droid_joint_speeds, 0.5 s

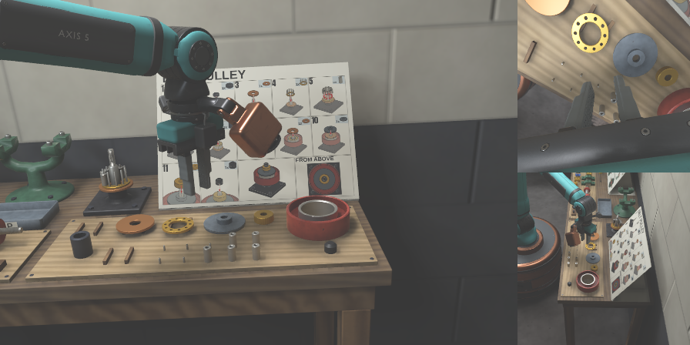R joints 3 4 100 1 75 86, 693 -31 103, 0 1 -100, 100 2 0, 27. Camera 195 -633 418, 69 63 -36, 66 -75 -5

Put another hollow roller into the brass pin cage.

[0.15, 0.06, 0.09, 0.00, -0.16, 0.11, 0.76]
